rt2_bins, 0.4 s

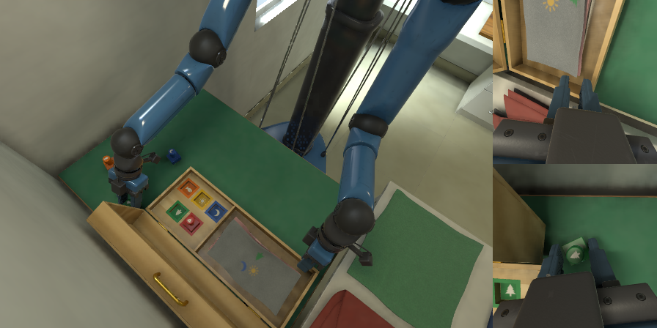R 753 -174 49, 43 8 -90, 19 -98 0, 38. L 570 323 93, 37 0 -93, -93 1 -37, 18. Base. Camera 757 223 804, -39 -25 -89, -63 78 6

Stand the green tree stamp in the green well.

0 128 128 128 128 128 128 255 128 128 128 128 128 128 207 128 128 128
